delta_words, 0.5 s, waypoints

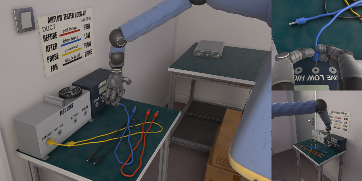R -101 630 1194, -5 100 0, -47 -3 -88, 6, tips 0 -18 159, 15 7 161, -15 15 161. Camera 685, 1 42 91, 100 -1 0

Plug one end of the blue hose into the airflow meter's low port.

R left 17 up 1 away 8 tipaway 0 close 6t500511495i500491494m500490494
